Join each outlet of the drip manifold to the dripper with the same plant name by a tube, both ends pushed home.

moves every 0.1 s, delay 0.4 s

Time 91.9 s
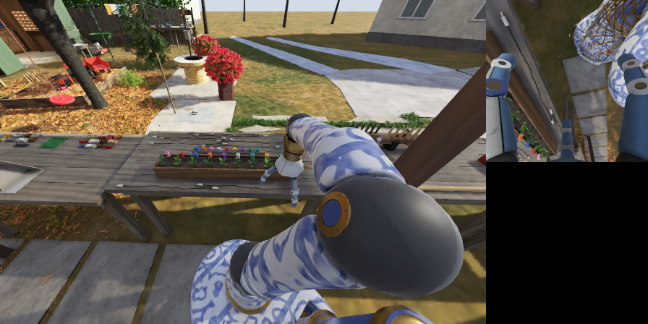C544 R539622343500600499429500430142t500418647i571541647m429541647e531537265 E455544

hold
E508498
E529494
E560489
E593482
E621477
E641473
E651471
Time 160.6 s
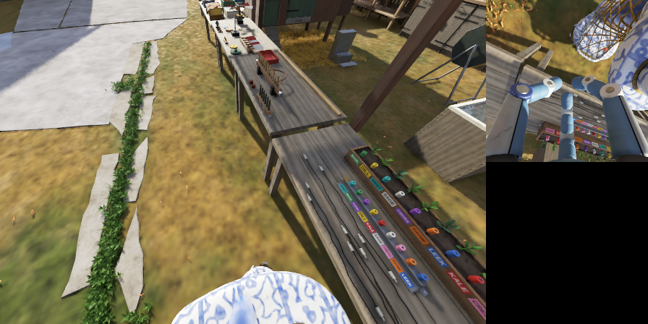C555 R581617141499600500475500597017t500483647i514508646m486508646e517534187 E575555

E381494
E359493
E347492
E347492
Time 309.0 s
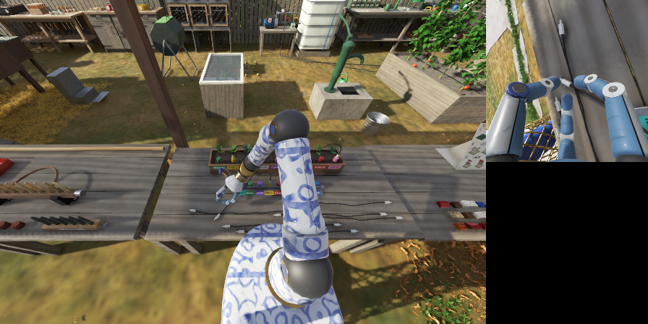C551 R474685339440571464561570536023t500481646i517510647m483510647e530567330 E500551

R494509482500484500500t500502499i496498498m504498498
R493514480500484500500t500509496i488493494m512493494
R491519481500487500500t500494504i507505505m492505505
R491525484500493500500t500495503
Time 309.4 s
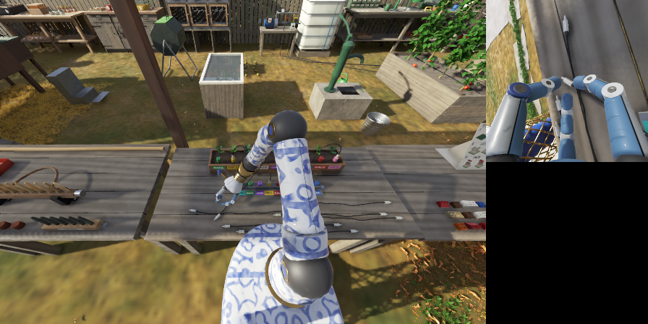C551 R474686336442571460558571540019t500483646i515509646m485509646e529568330 E500551

R492528489i507505504
R495524494
R497518497500500500500
R499512499
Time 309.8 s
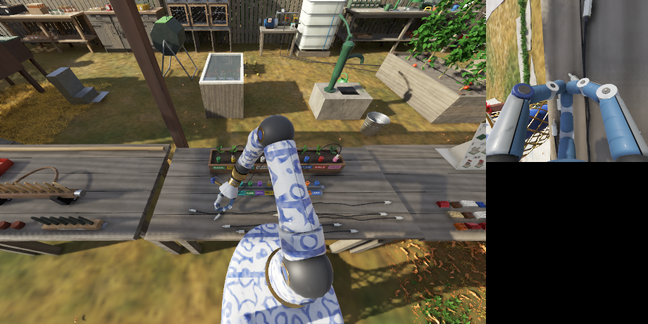C551 R471692328452571448548571552001t500490643i507504642m493503643e522574332 E500551

R500508500
hold
Ri501505502
Rm500505502
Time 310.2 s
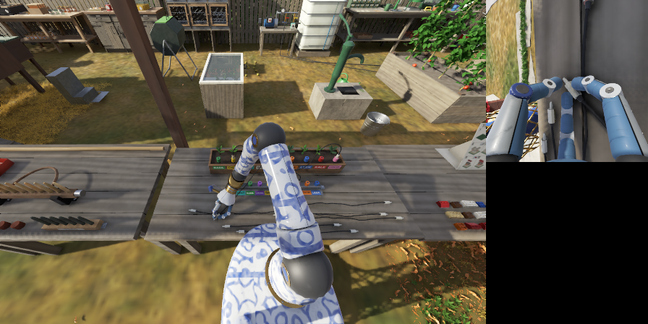C551 R468702324453570446546571553016t500484647i514508646m486508646e520582336 E500551

Ri502507503m500506502
Rt500490500i489497498m511498499
Rt500472501i479492487m521492487
Rt500471501
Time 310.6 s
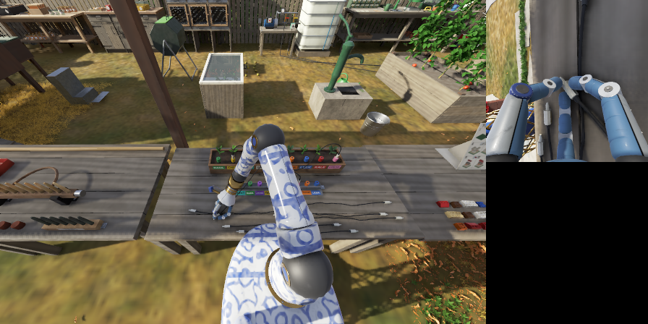C551 R469703325453570447546571553014t500484647i513504645m486504645e520583337 E500551

Rt500474499i481496487m519496487
Rt500486499i482500490m518500490
R500500500
hold
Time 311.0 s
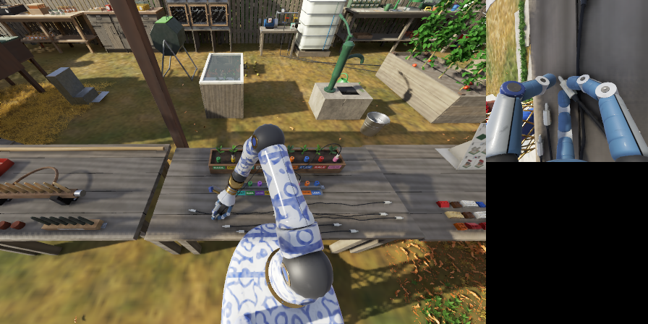C551 R469704325453571447546571553022t500467648i512500644m488500645e520583336 E500551

hold
hold
hold
Ri479496486m521495485
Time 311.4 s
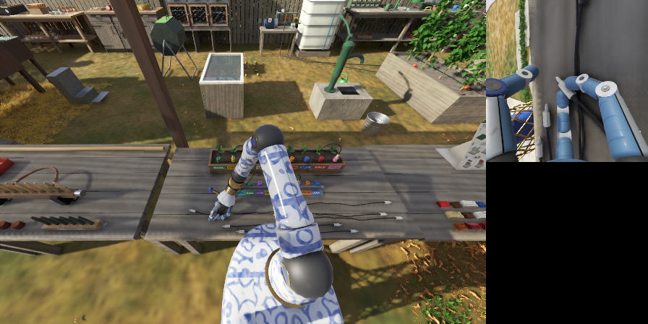C551 R468704324453570447546571553034t500448647i511499643m488499643e520584337 E500551

Ri479496485m522495485
hold
Rm521498487
hold
hold
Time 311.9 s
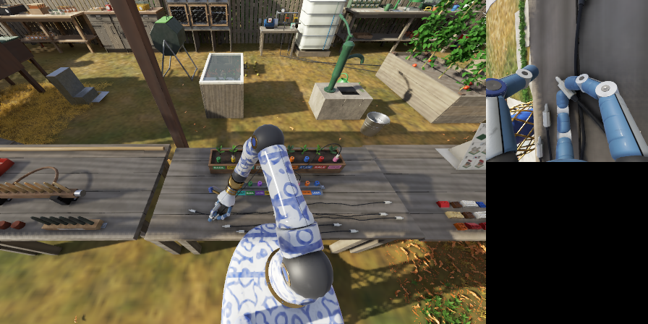C551 R468704324453570447546571553035t500448647i511498642m488498643e520584337 E500551

hold
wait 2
R500485500
R502469500501499500500
R508456504507497498500
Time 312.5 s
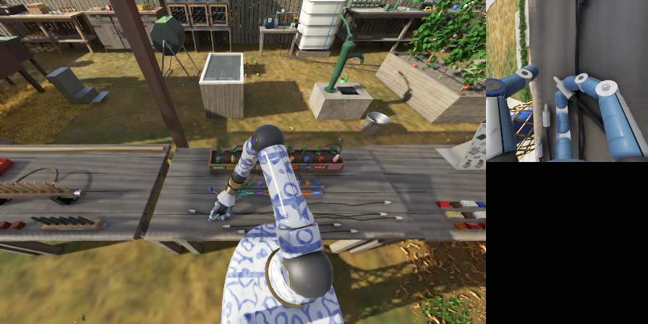C551 R468704324453570447546571553035t500448647i511497641m488497642e520584337 E500551

R514450510514494497500
R519449513519491496500
R523452515521490495500
R524454516523489494500
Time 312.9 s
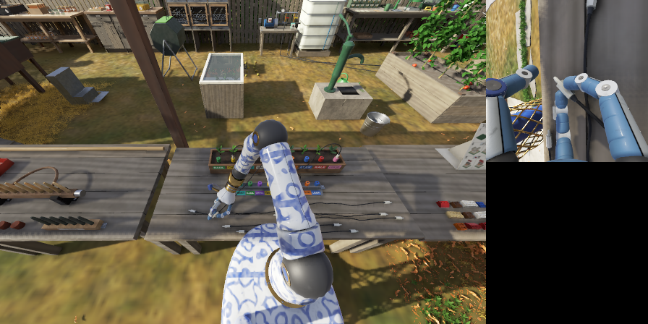C551 R469695325454572448546570555035t500448647i511497641m488497642e520578334 E500551

R524458515523489494500
R525466516523488494500
R526477517523488494500
R527488518524487494500
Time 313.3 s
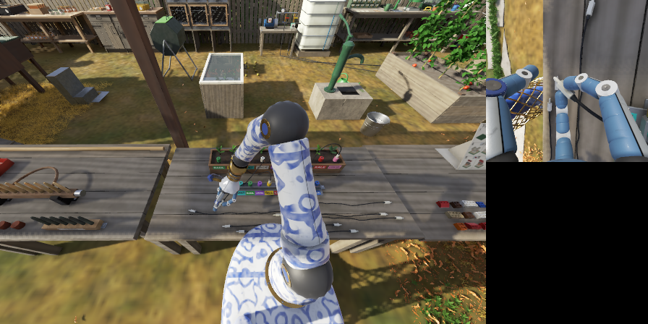C551 R477677330463585463543551575035t500448647i511497641m488497642e523554317 E500551

R527495518524487495500
R528499519524487495500
R528500519524487495500
R527501519524487495500
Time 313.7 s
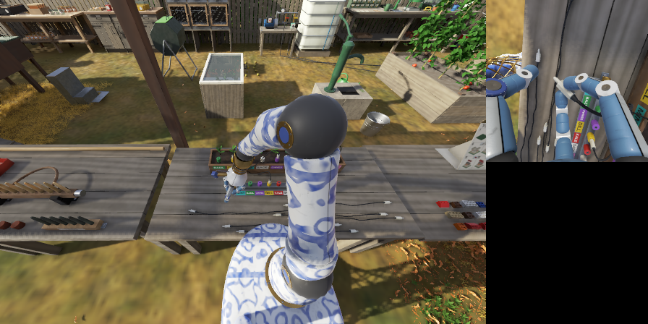C551 R489662339475597493529514595035t500448647i511497641m488497642e526540297 E500551

R527502519523487495500
R529506521522487495500
R529509523522487496500
R529513526524486497500
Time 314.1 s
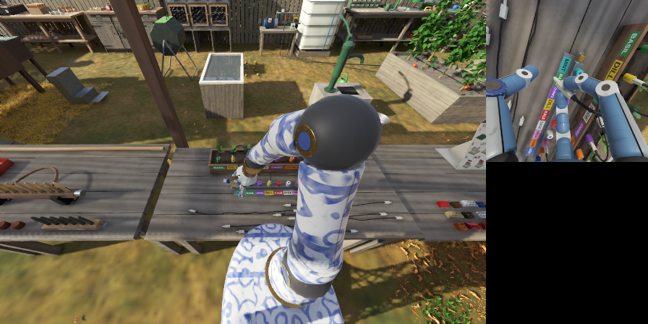C551 R501662348480595523509478597035t500448647i511497641m488497642e531536290 E500551

R530517529525485497500
R528525525524486497500
R525533516521488498500
R516535506515492499500
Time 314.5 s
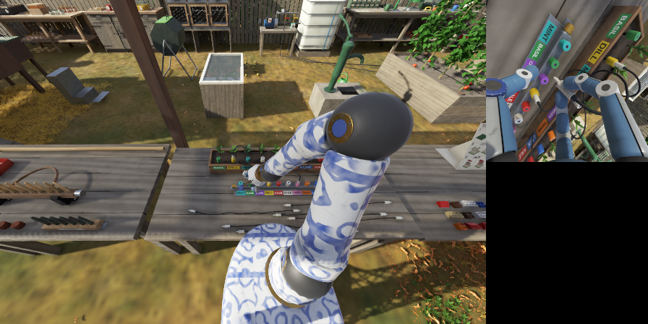C551 R512664356479586546491451587035t500448647i511497641m488497641e545538295 E500551

R506532499
R499522497502499499500
R499510498
R500502499
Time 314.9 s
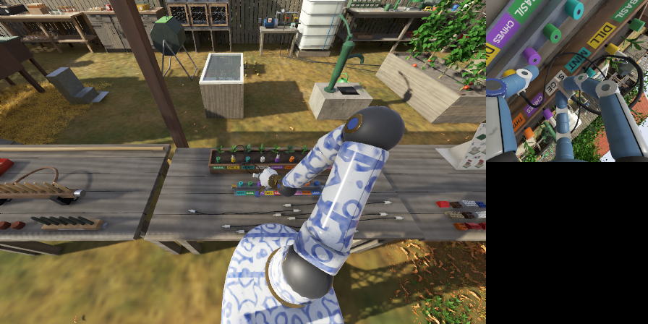C551 R524675367469566569472425559035t500448647i511497641m488497641e566554313 E500551

hold
hold
R500501499500500501500
R500503497501500501500
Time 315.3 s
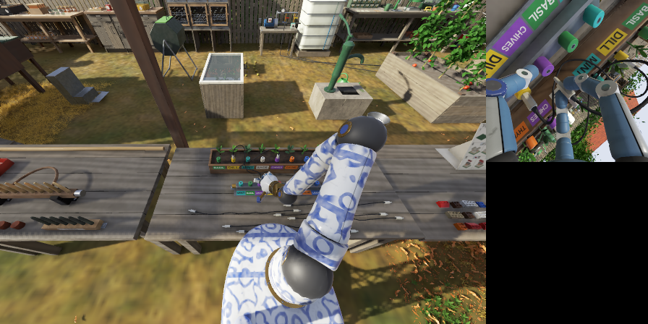C551 R524683367468563571470422556035t500448647i511497641m488497641e571566321 E500551

R500505496502500501500
R500505496502500501500
R501505498
R501505500501500500500
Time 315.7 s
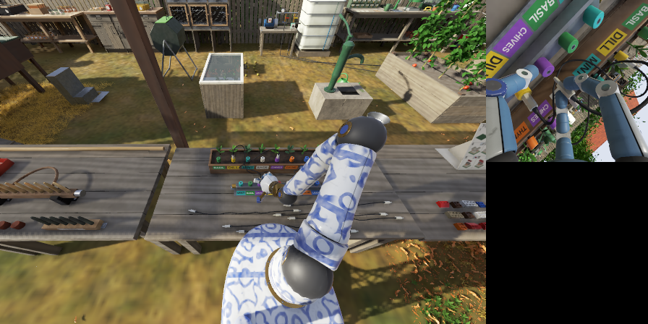C551 R524683367468563571471422556035t500448647i511497641m488497641e571566322 E500551

R500504502
R500504503
R500504502
R500504500
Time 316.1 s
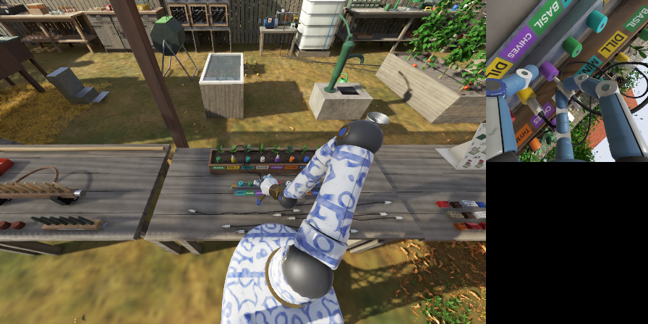C551 R524685366467561572472421554035t500448647i511497641m488497641e573570323 E500551

R500505498
R500506498
R501506499
R501506499
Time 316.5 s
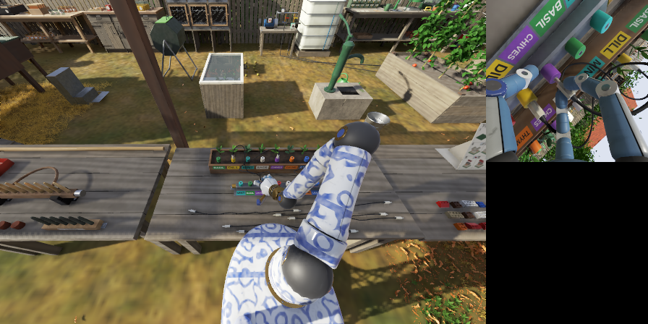C551 R524687366467560573472420553035t500448647i511497641m488497641e574573325 E500551

hold
R500503501
hold
hold
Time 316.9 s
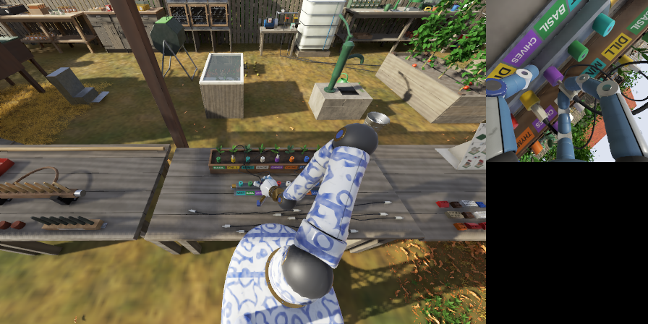C551 R524688366467560573472420553034t500448647i511499641m488501642e574575326 E500551

R500502500
hold
hold
hold
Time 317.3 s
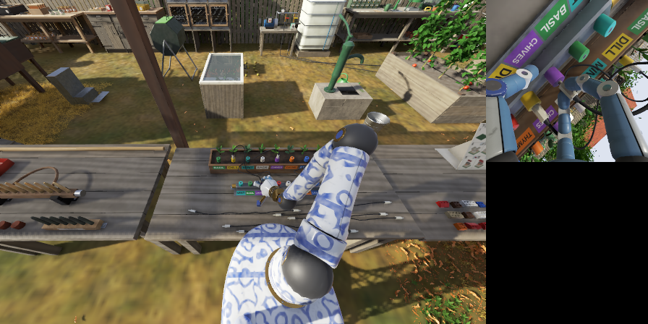C551 R524688366467560573472420553034t500448647i511499641m488501642e574575326 E500551

hold
R500502500499500500500i483498491m517496491
R500502500498500499500t500506500i505511506m495508505
R500501500496499498500t500511500
R500500501490497494500t500512500
R500497501483494489500t500512500
R500493500475492484500t500512499
R501489500470491481500t500513500
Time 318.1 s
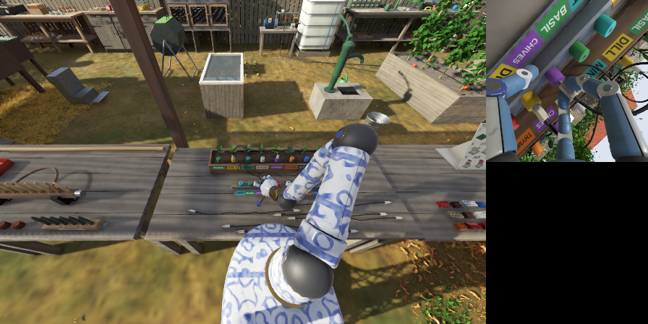C551 R524688366467561572471421554035t500449647i512500642m488503643e574574326 E500551

R499485502468490480500t500509500i508505500m493505500
R497484504468490481500
R496487505473492483500i507504500
R497491505480494486500
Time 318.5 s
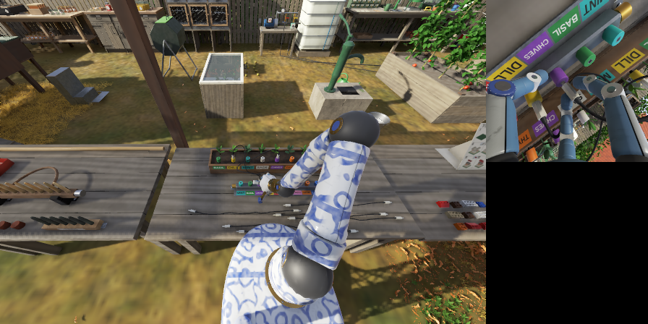C551 R525688365473580553456441567033t500464647i516509647m484509647e562560320 E500551

R499496503488497492500
hold
R501500500499500499500
hold
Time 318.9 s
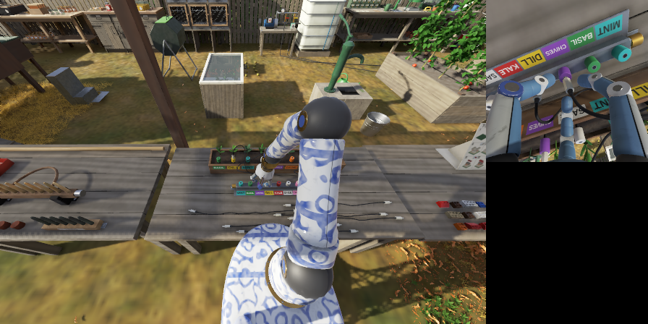C551 R525684365490598515437482575036t500472647i522513647m478512647e539552317 E500551

Rt500503500i497498500m503498500
R500500502t500506500i495497500m505497500
R499500503
Rt500506500i495497500m505497500
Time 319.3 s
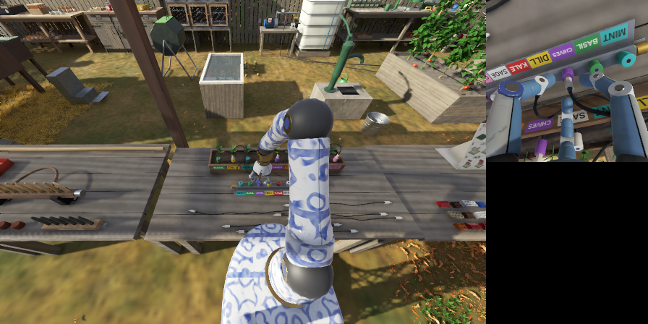C551 R525682365500600500433500574039t500472647i524514647m477514647e535554318 E500551

Rt500506500i495497500m505497500
R500501500t500505500i495497500m505497500
Rt500506500i495497500m505497500
Rt500506500i495497500m505497500
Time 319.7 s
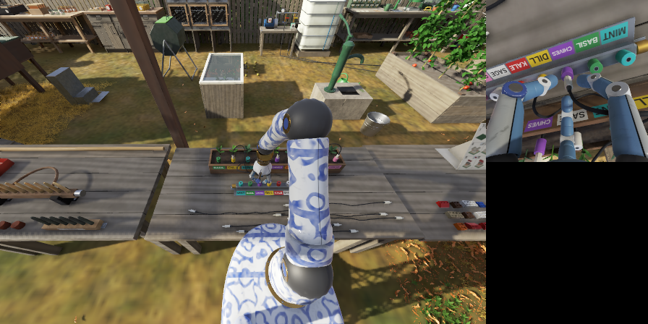C551 R525682366500600500433500574032t500476647i521512647m480512647e535554319 E500551

Rt500506500i495497500m505497500
Rt500506500i495497500m505497500
Rt500506500i495497500m505497500
Rt500502499i498499499m503498499
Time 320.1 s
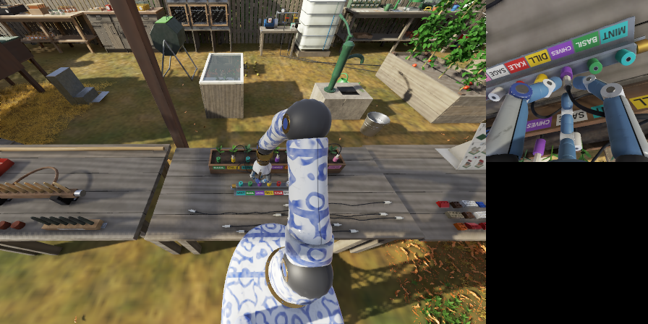C551 R524683366500600500433500574018t500484647i515509647m486509647e534554319 E500551

R500501500t500508496i490494494m510494494
Rt500508496i490494494m511494494
R501502499
hold
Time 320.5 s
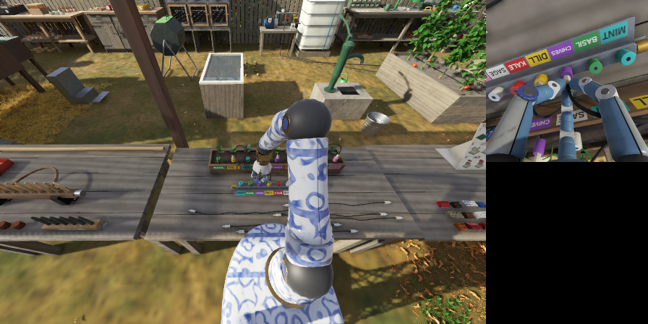C551 R524682366500600500433500574008t500490648i511506648m489506648e534554319 E500551

R502503499
R501505499
R501506499
R501507500
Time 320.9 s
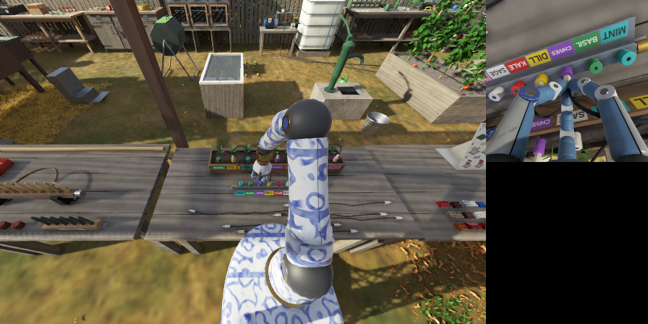C551 R525683366500600500433500574003t500492647i510505647m491505647e534554319 E500551

R501509500
R500510499
R500511499
R500511499
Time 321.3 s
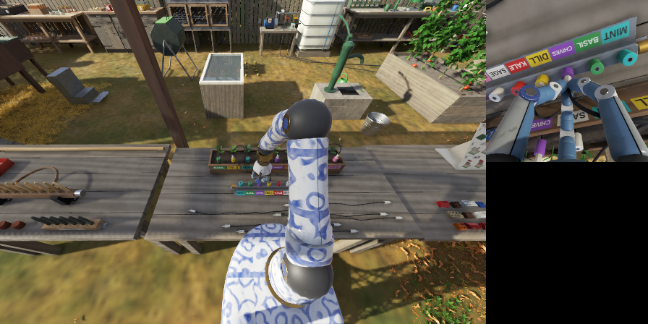C551 R525683366500600500433500574003t500492647i510505647m492505647e535554319 E500551

R500511499
hold
R500511499
hold
